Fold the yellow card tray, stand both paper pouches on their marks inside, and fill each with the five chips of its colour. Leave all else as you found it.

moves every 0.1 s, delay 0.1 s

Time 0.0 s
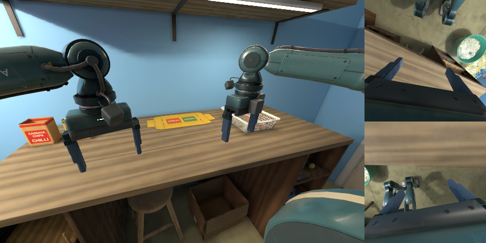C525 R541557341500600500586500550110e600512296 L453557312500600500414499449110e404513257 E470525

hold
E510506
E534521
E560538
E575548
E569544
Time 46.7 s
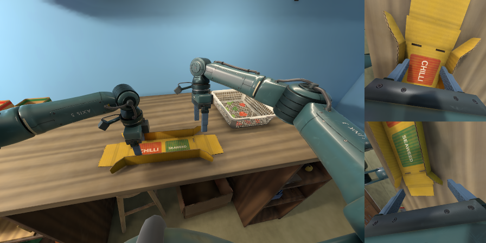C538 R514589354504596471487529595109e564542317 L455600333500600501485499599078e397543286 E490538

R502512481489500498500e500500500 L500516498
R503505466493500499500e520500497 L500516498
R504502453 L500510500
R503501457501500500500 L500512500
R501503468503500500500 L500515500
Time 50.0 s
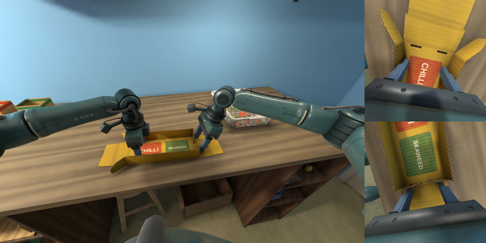C538 R510603341466594495486500599065e593551305 L455604334500600500486500599078e397545287 E490538

R477501497499500504500
R480501498
R487502499500500500500
R494502500500500499500
R501501501500500496500
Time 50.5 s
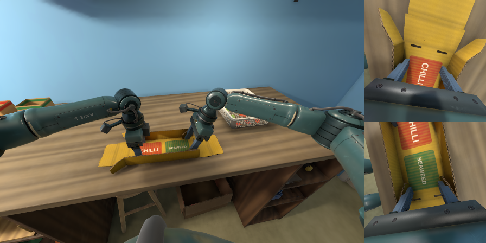C538 R501603340461592494486500599064e589553308 L455604334500600500486500599078e397545287 E490538

R510501502501500491500
R518502504502500487500
R526501505502500484500
R529500505502500482500
R528498505502500482500e496483504
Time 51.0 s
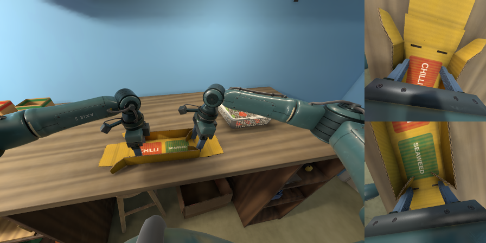C538 R510603341482598497486500599065e588550309 L455604334500600500486500599078e397545287 E490538

R521497505502500485500e495486504 Le499504499
R512498504501500491500
R504500502
hold
hold
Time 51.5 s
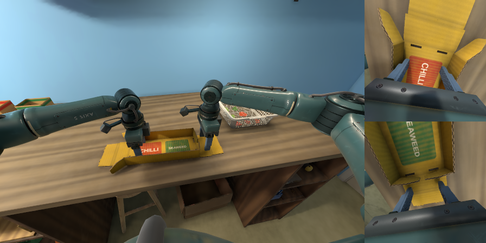C538 R518601342500600500486500599065e586545310 L455604334500600500486500599078e397544287 E490538

hold
R508500502500500499540
R516498503500500499540
R518498503500500500540
R516499503
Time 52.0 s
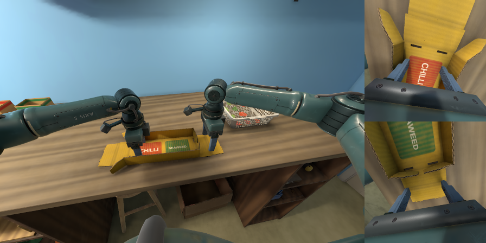C538 R521601342500600500486500599079e588544309 L455604334500600500486500599078e397544287 E490538

R512503503
R509506503
R505509503
R501510502
R499509501
